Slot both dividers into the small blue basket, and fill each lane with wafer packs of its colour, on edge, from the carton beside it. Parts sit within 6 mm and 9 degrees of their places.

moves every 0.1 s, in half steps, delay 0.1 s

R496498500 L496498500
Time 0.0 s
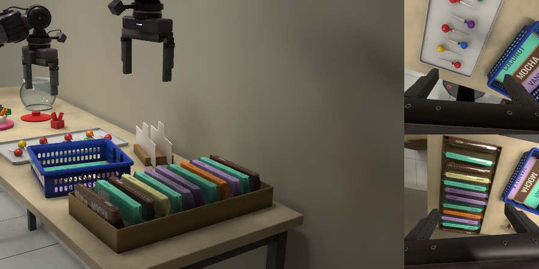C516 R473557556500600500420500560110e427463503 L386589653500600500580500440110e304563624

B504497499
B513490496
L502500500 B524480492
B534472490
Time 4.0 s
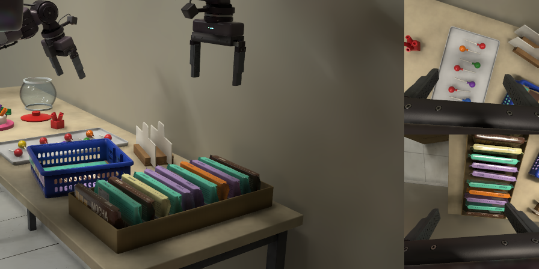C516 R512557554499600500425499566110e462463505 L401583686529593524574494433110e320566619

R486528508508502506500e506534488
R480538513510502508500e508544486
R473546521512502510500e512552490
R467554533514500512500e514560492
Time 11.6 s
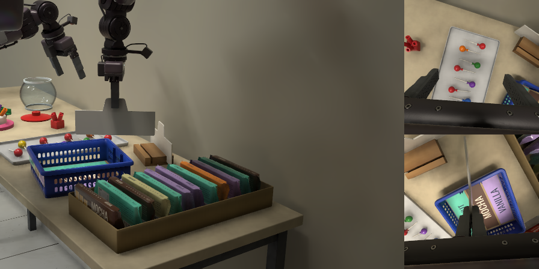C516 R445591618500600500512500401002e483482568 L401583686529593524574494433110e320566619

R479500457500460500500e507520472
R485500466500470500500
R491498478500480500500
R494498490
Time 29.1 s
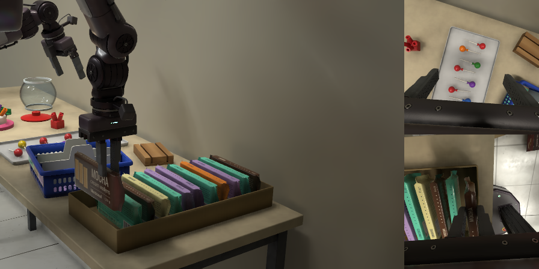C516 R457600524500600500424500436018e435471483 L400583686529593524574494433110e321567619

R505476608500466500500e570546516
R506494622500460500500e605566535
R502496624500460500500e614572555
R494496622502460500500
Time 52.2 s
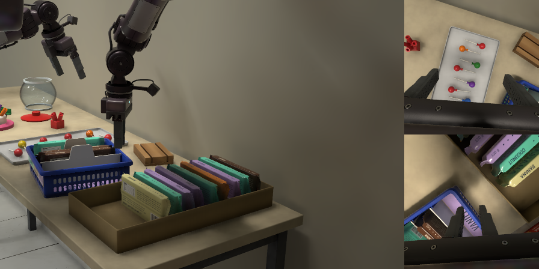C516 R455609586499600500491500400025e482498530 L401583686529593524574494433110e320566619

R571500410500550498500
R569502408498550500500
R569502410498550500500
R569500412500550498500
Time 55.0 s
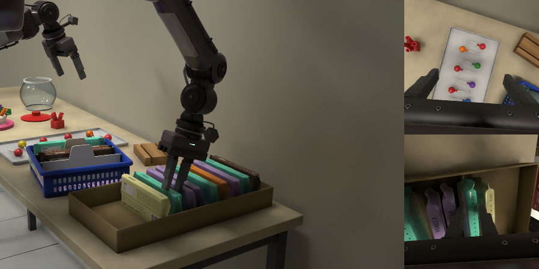C516 R489620545477596483424472442025e477499517 L401583687529593524574494433110e320566619

R496506498525500467500
R498504500519500475490
R500502504510500486500
hold
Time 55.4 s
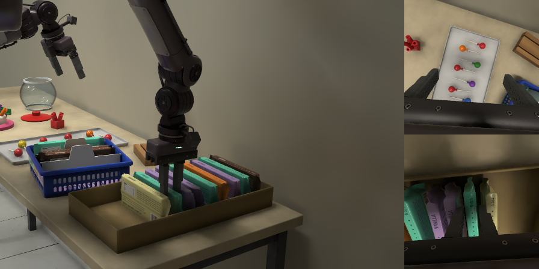C516 R489622544499600500420499439025e468495503 L400583686529593524574494433110e320566619

hold
R496498498
hold
R496494498
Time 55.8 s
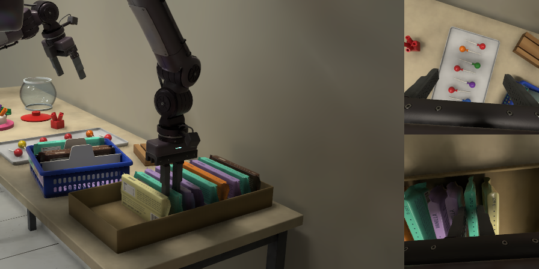C516 R489622545500600500420500439018e467494502 L401583686529593524574494433110e320566619

R498474500
R498448502
R498418500
R494398502500498500500
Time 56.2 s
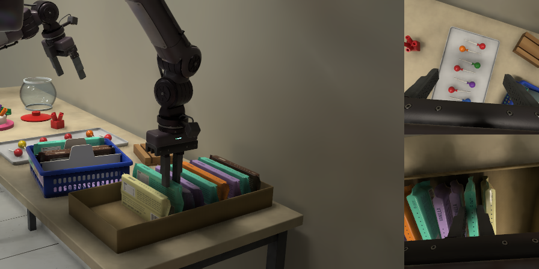C516 R489614544500600500420500439018e464493498 L401583686529593524574494433110e320566619

R483396520500492500500e461494465
R469408541498482500500e482506483
R450442571498470500500
R433476594498458500500
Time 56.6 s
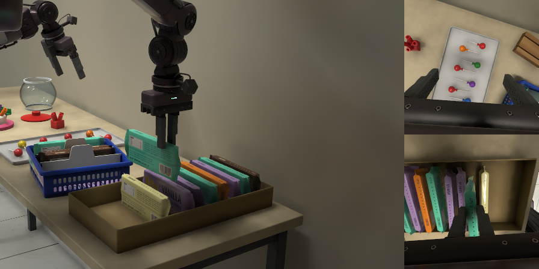C516 R484594551501600500427500432018e456491491 L400583686529593524574494433110e320566619

R427494604498454498500
R425496604500454498500
R425494604500454500500
R425494602500454500500
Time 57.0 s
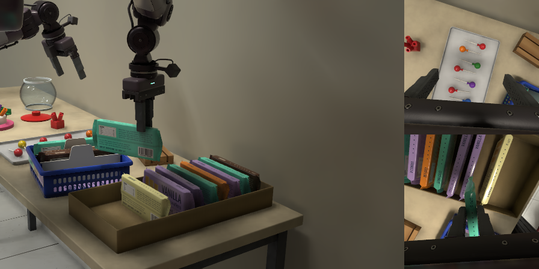C516 R469592573502600499455500411018e469494504 L401583687529593524574494433110e320566619

R425496602500454498500e562516634
R425496604502454498500
R425494604502454498500e534498655
R423494604500456500500e517478671
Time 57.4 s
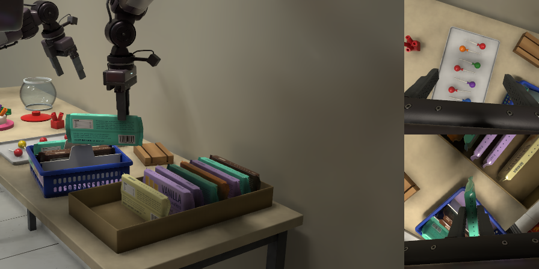C516 R453592596504600500489500401018e483497532 L401583686529593524574494433110e320566619

R425494604500454498500e501478664
R425494602500454498500e479474657
R427494600502456498500e466476643
R431494594502458498500
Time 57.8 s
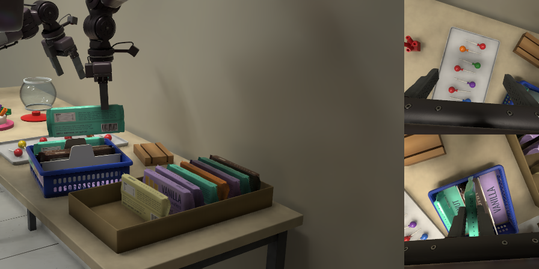C516 R437591619505600501523500403018e483493569 L401583687529593524574494433110e320567619

R444496572502466500500
R463496547502478500500
R483498522502490500500
R496498504
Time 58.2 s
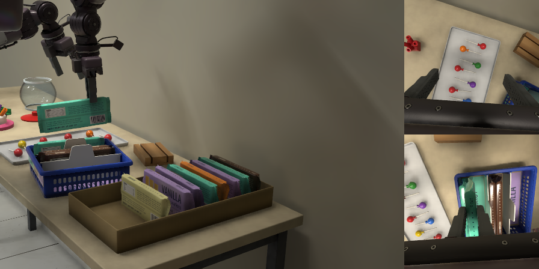C516 R427590634506600503544500410018e475492589 L400583687529593524574494433110e320567619

hold
hold
R498498498
hold
R494508496498498500500
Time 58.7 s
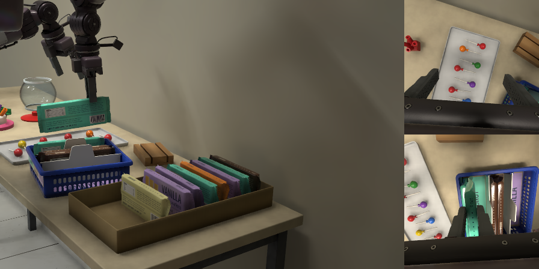C516 R427590634506600504544501410018e475492589 L401583687529593524574494433110e320567619

R488526492
R484546490
R486564492
R492570496
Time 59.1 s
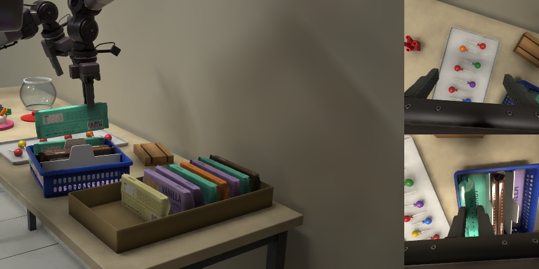C516 R425596633506600502545500411018e473496591 L400583687529593524574494433110e320567619

R496568498e490536508
R498560498e488528510
R496548502e490530506
R496538502e492526504
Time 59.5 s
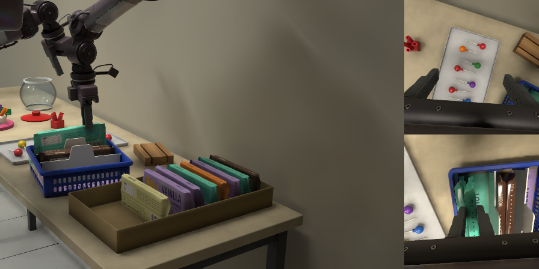C516 R424612633506600502545499411018e471504594 L401583687529593524574494433110e320566619

R498528502e492516506
R498518500
hold
hold
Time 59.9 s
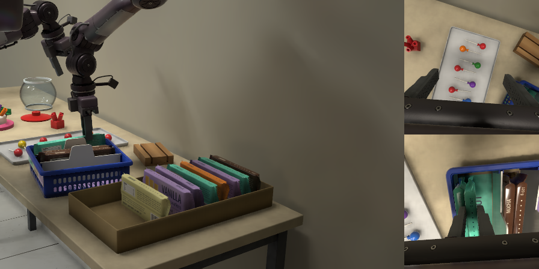C516 R424619633506600503545500411018e469508595 L400583687529593524574494433110e320567619

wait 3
R500498498
hold
hold
R498498498500500500510
R498498498500500500506
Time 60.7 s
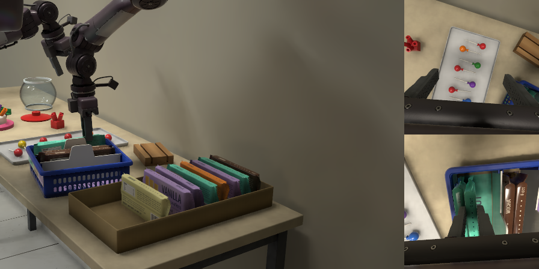C516 R424619633506600503545500411018e469508595 L401583687529593524574494433110e320567619

hold
hold
R500496498
R500476498498500504500
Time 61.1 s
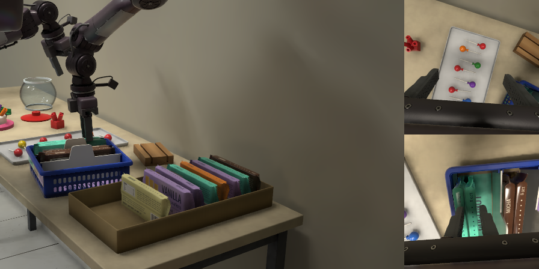C516 R424619633506600503545500411024e469508595 L400583687529593524574494433110e320566619

R502456492498502508500
R523450467498514508500
R546458437498528506500
R564476418498538504500
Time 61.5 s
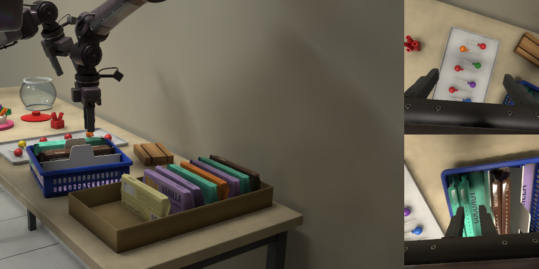C516 R427610628501600501538500408024e474504589 L400583687529593524574493433110e320566619

R575494408498542502500e545482389
R579502406500544500500
R577502408500544500500
R577502408500544500500
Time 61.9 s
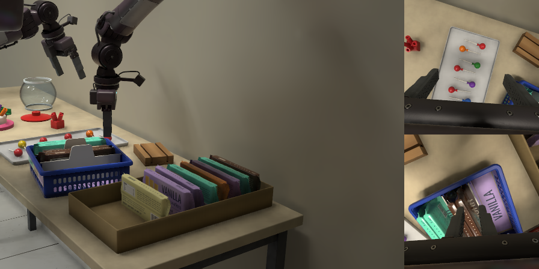C516 R444608609500600500507500400024e484500564 L401583686529593524574494433110e320566619

R577502408500544500500
R575502406500544500500
R577502406498544500500
R577502408498544500500
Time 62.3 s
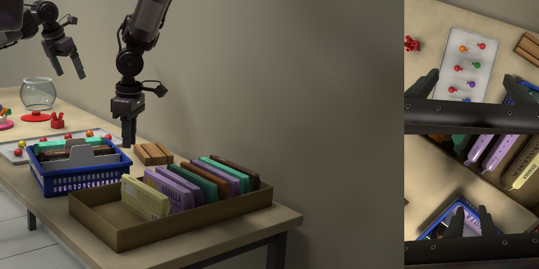C516 R461609588499600501473500404024e483497534 L401583686529593524574494433110e320566619

R577500408500544498500
R575500408500544498500
R575502408500544500500
R573502412500542500500
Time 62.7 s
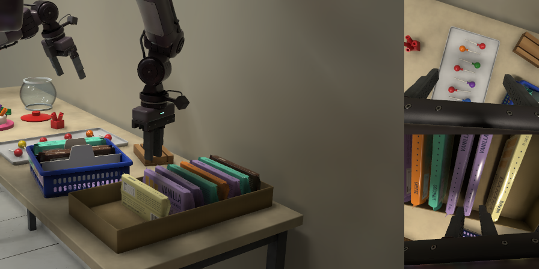C516 R479610568500600501442500418024e474495510 L401583686529593524574494433110e320566619

R568500416498540500500
R554498436498532498500
R535498459500520498500
R515500480500510500500
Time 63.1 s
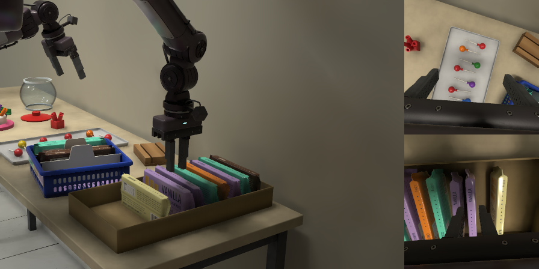C516 R492610552500600500422500437024e466494500 L401583686529593524574494433110e320566619

R502498494
hold
hold
hold
hold
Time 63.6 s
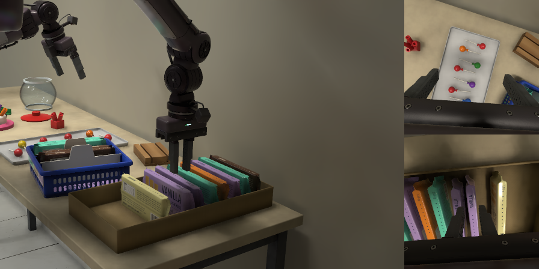C516 R494610550499600500421500439024e465494499 L401583686529593524574494433110e320566619

R496498502
hold
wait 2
R496514500
R494530500
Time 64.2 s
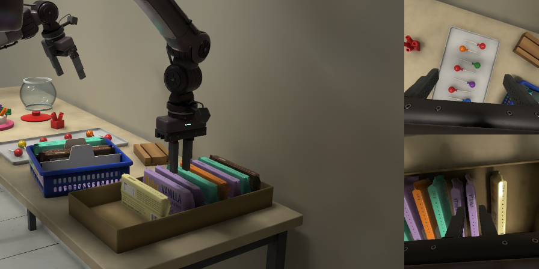C516 R494610550500600500421500439024e465494500 L401583686529593524574494433110e320566619

R496540498
R496542500
R496534500500500498500
R496524498500500498491
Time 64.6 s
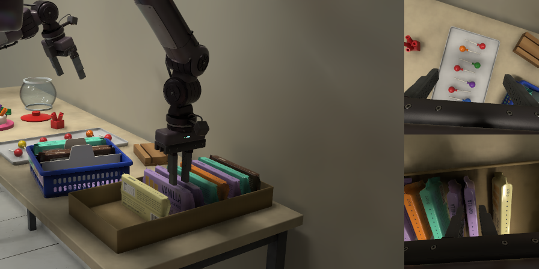C516 R493619550499600500421500439024e469495504 L401583686529593524574494433110e320566619

R498512500
hold
hold
hold
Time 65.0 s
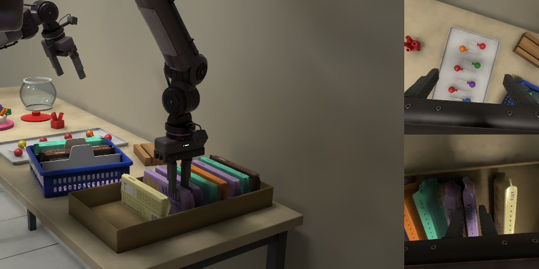C516 R493622550500600500421500439020e471496506 L401583686529593524574494433110e320566619

hold
R498494500
R498476500
R498452500
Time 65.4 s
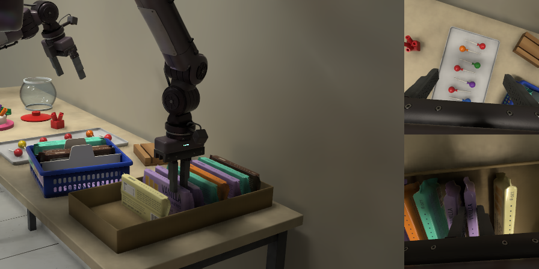C516 R493621550500600500421500439018e471496506 L401583686529593524574494433110e320566619

R496426500
R494406502500498500500
R488396508500492500500
R475400519500484500500
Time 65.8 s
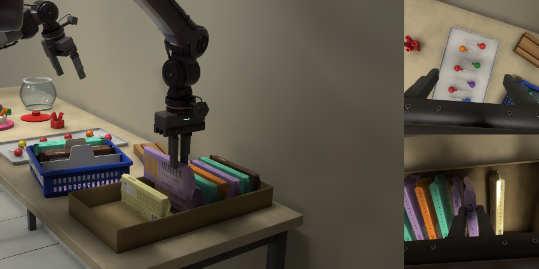C516 R493604551501600500422501438018e464493498 L401583686529593524574494433110e320566619

R453434545500464502500
R430470566500444502500
R420488576500436500500
R420494578500436500500
